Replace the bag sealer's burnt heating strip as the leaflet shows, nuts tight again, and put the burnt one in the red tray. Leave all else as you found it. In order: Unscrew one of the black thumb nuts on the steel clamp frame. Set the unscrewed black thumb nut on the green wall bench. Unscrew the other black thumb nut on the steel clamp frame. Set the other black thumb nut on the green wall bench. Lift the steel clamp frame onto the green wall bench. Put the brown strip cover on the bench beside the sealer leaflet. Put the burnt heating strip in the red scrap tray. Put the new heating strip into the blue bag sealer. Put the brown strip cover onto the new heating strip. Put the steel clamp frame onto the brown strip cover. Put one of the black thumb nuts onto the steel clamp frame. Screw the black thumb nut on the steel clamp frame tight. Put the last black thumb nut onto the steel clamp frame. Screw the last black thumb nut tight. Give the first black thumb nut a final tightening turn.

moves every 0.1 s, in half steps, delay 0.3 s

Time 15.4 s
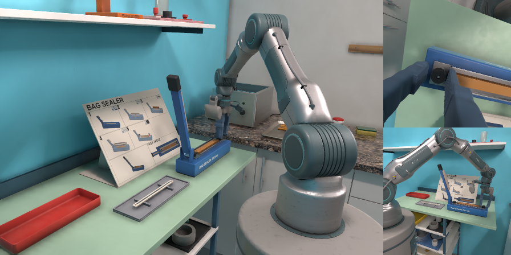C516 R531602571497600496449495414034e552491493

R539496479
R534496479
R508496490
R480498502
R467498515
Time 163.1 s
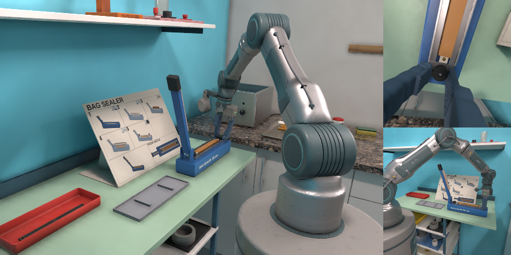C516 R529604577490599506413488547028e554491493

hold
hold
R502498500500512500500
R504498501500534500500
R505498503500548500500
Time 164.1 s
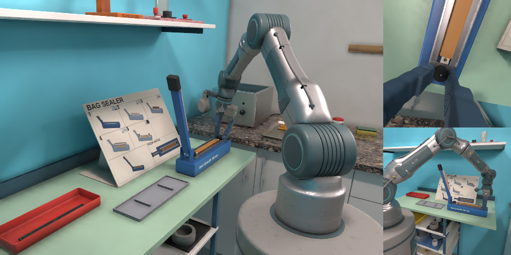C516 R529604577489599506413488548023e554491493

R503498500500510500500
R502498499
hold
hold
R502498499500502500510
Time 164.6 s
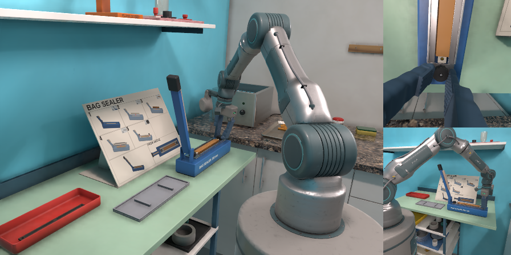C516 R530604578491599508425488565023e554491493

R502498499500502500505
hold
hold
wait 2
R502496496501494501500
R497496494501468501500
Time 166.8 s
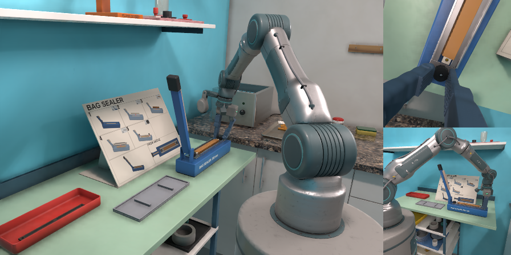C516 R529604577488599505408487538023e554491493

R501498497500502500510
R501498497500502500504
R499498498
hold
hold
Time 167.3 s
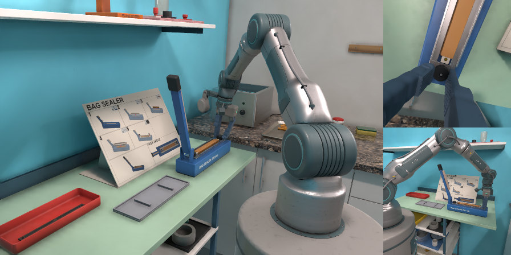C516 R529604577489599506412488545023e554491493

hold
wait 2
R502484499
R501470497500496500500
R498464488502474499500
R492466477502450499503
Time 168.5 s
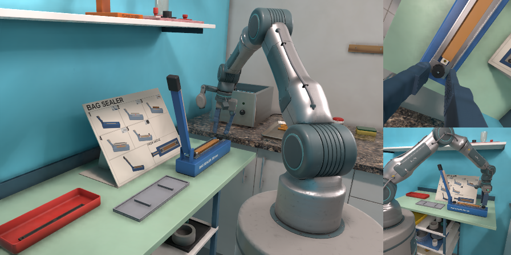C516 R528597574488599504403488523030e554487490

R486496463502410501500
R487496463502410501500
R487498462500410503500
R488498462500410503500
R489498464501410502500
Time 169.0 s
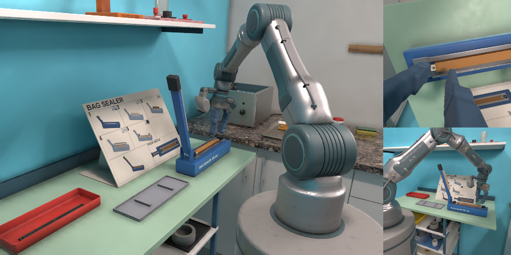C516 R524596565488599496418488444030e552485487

R487498464501408502500
R487498462500408502500
R488496463500410502500
R488496462500410502500
R490498462499410502500
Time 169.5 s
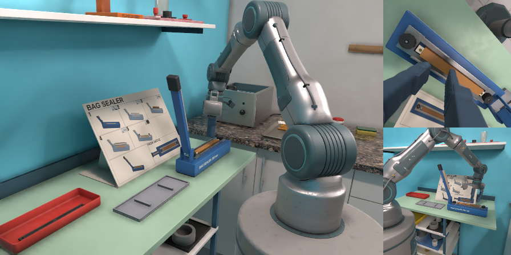C516 R520596556494599489488488402030e549483485

R488498461499410502500
R484496457499410502500
R481496449499414501500
R477498436498428501500
R472496429498446501500
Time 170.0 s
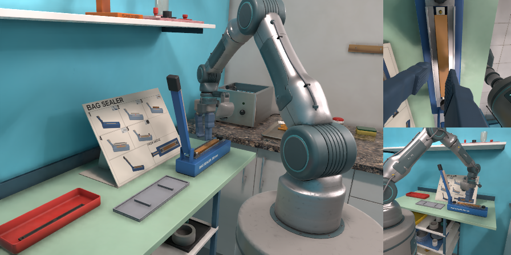C516 R517596546503599486566488426030e544481480

R473496433498472501500
R478496444500492500500
R483498455500500500500
R487498464
R493498477
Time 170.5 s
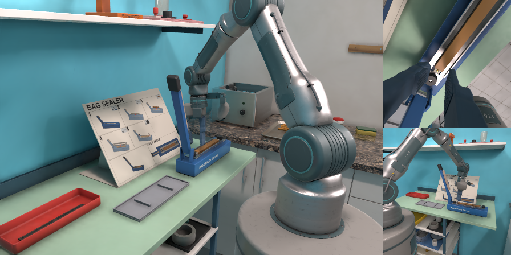C516 R510596531510599489597488481030e540475470

hold
hold
hold
R500510498
R500520498
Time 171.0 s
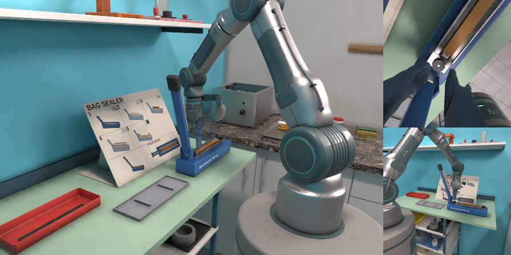C516 R506596522510599489598488482030e539473466

R500524500
R502522500
R504518497
R502514498500500500497
R500508498
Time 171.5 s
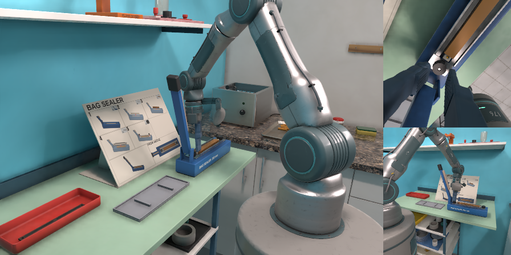C516 R505600522510599489598488482030e538474468

R498506498
hold
hold
hold
R502496498500500500488
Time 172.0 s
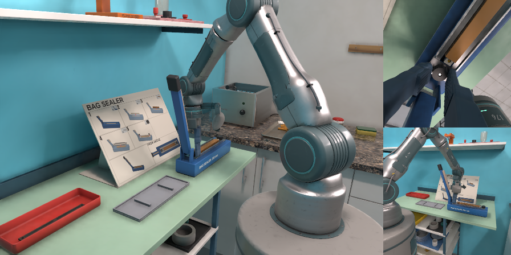C516 R505604522511599489598487482027e536476470

hold
hold
hold
hold
hold
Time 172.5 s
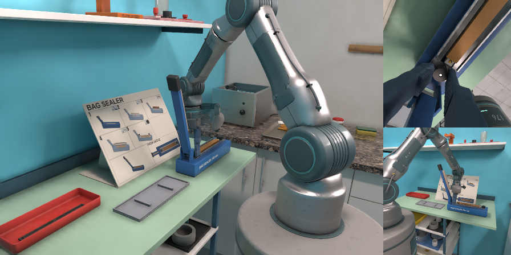C516 R505604522511599489598487482024e536476470

R501496496500530502500
R498496492500562502500
R498496492501572502500
R497496493500570500500
R496496493500564500500
R496496495500558500500
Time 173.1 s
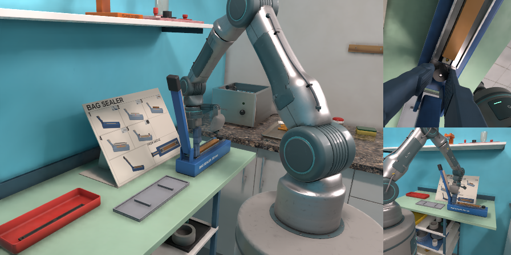C516 R504604522508599487591487462024e537476470

R499496496500548500500
R498496496500540500500
R500496497500528500500
R502496497500518500500
R502496497500510500500
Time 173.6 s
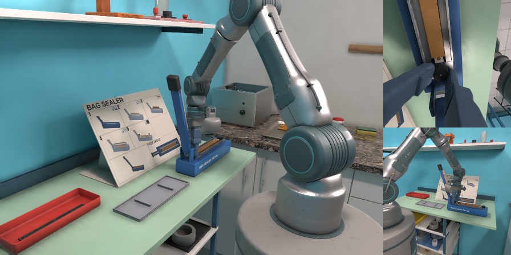C516 R503604521499599485556488418024e538476470

hold
hold
R504496497500500500510
R504496497500500500504
R504496497500494500500
R505498503502464501500
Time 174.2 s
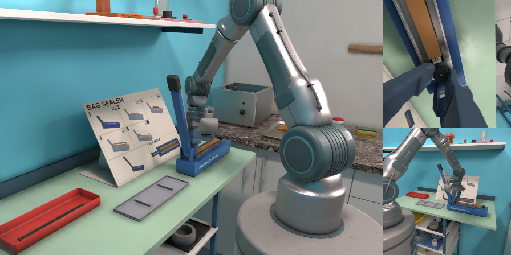C516 R502604520498599485546488412024e539475470

R509498505500430500500
R513496501500412500500
R510498504500410500500
R508498504500420500500
R507500505500434500487
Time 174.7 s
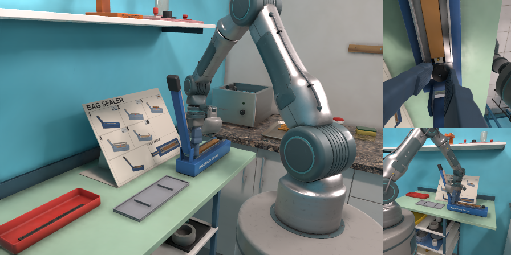C516 R504604521501599485567488427027e538476470

R505500502502462499500
R504498499
R504498497500498500500
R504498497500504500500
R501496494500528500500
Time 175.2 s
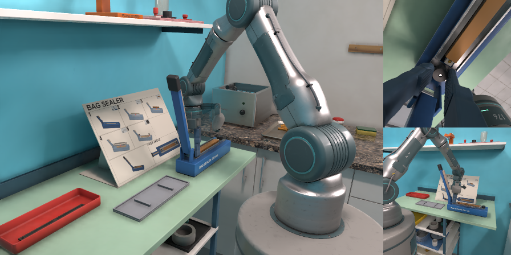C516 R505604522510599488597488480024e536476470

R500496492500552502500
R498496492500560500500
R499496492500558500500
R499496494500550500500
R498496494500540500500
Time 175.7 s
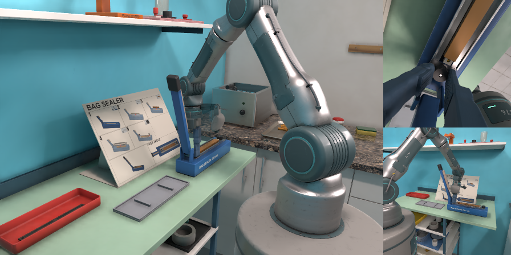C516 R505604522509599488595487470024e537476470

R501496494500530500500
R502496496500520500500
hold
hold
R503498497500500500500
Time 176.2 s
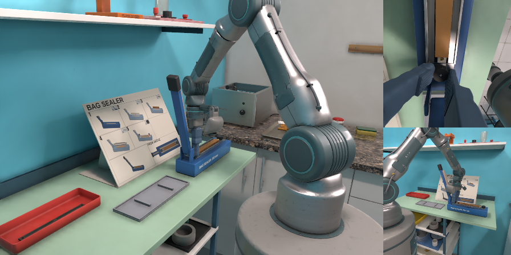C516 R503604521503599485571488431024e538476470

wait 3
R503498497500500500510
R503498497500500500504
hold
hold
R500500503500498500500
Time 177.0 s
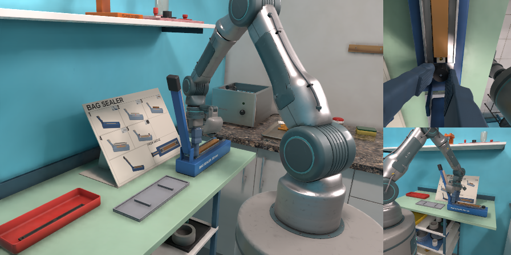C516 R503604521502599485569488429024e538476470

R506496503500466500500
R511494503500426500500
R511496504500414500500
R507498503500426500487
R505500502500456500500
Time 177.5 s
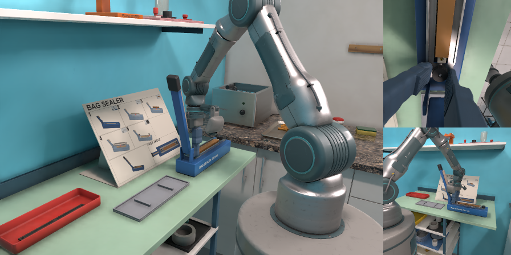C516 R504604521505599486580488442028e538476470

R504498501500484500500
R504498499
hold
R503498495500522500500
R501498494500548500500
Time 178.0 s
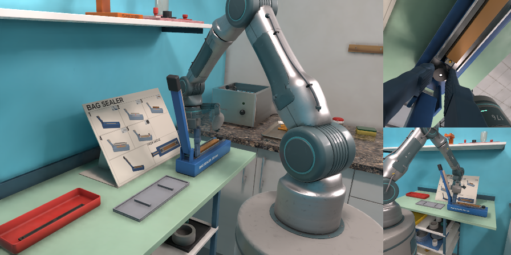C516 R505604522511599488598487482024e536476470

R498498492500560500500
R499498492500556500500
R499498494500544500500
R501498495500530500500
R502498496500516500500
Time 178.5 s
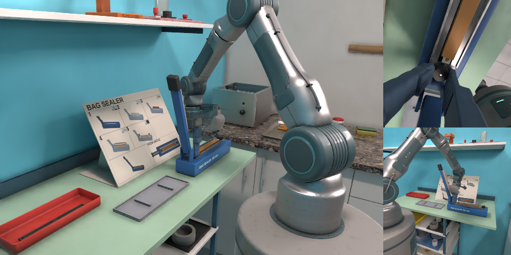C516 R504604521507599486588487454024e537476471

R503498498500508500500
hold
hold
R503498497500502500510
R503498497500502500504
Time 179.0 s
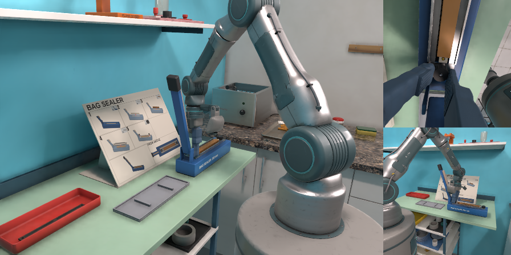C516 R504604521504599485579488439024e538476471

hold
hold
R503496497500492500500
R506496501500464500500
R507496502501442502500
R507498503502436499500
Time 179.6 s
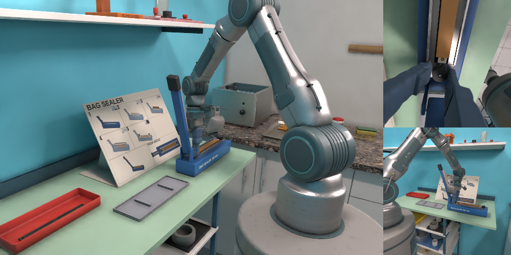C516 R504604521504599485578488439028e538476471

R506498504502446499487
R504498501500470500500
R504498499
hold
R504498497500508500500
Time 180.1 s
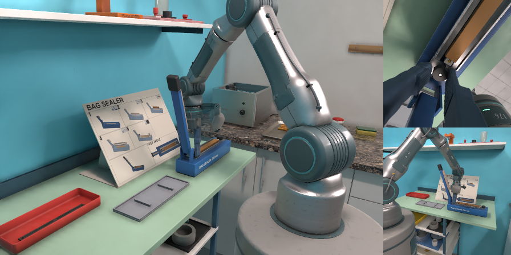C516 R505604522510599488597488478028e536476470

R503498495500524500500
R501498494500536500500
R500498494500538500500
R500498494500532500500
R502498495500524500500
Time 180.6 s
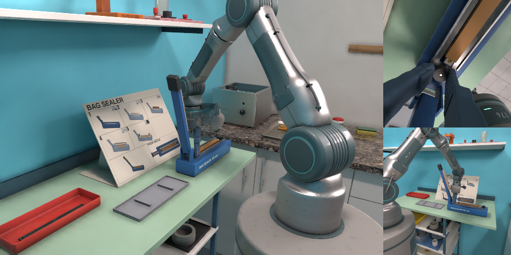C516 R505604522509599488596488473023e536476470

R503498496500516500500
hold
hold
R505498497500504500510
R507498496500504500504
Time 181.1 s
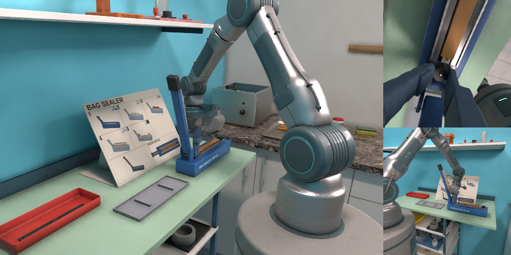C516 R504604521507599486588488455023e537476471

hold
hold
hold
hold
hold
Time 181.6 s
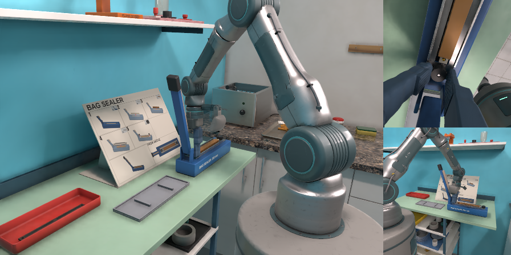C516 R505604521506599486588488453027e537476470

R501484497
R501470497
R502458499
R503452501
R506442503
R510432510503500501500
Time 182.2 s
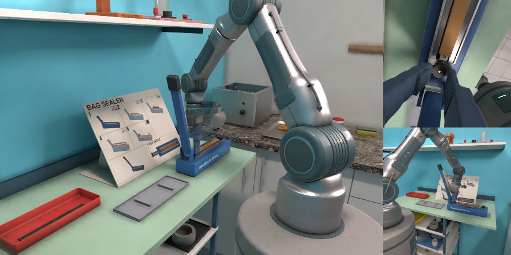C516 R505601521507599486587487453027e538475469

R518426524506500503500
R529430539507502505500
R538452552509502504500
R543476560512502505500
R541492555511502503500
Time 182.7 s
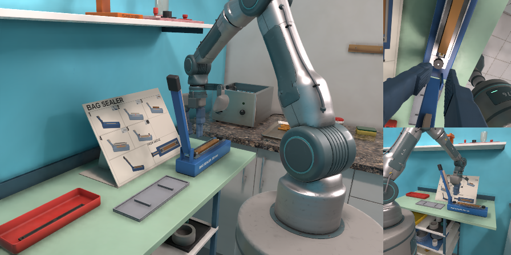C516 R507584525505599489587490452027e543469463

R533496546509502504500
R526498536508502502500
R523498528506502503500
R515498517
hold
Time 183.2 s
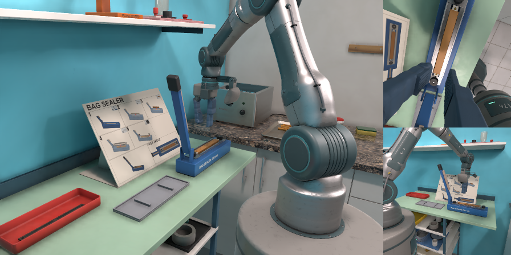C516 R516579538501600496587497450027e549469465

R501498497502500499500
hold
hold
hold
hold
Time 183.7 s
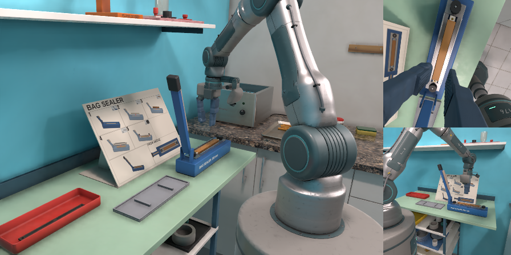C516 R519580542500600499586500449027e550469466

hold
hold
hold
hold
hold
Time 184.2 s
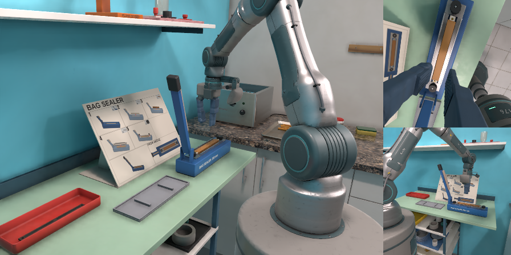C516 R519580542500600500586500449027e550469466

hold
hold
hold
hold
hold
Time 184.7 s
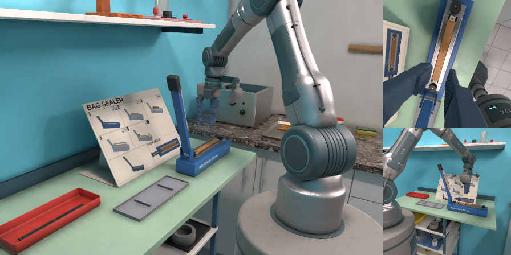C516 R519580542500600500586500449027e550469466

done
